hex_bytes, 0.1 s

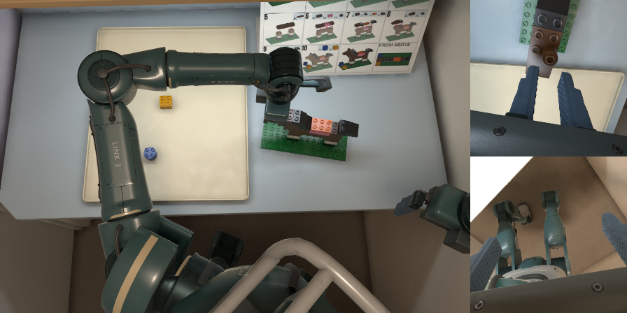R 319 652 69, 0 100 0, 89 0 -45, 110. L 89 856 344, 1 100 1, -16 2 -99, 22. Base. Camera 1028, 0 96 27, 100 0 0

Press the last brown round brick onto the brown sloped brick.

8008008008008008000006B78347FE7FF7F3800B46800800800
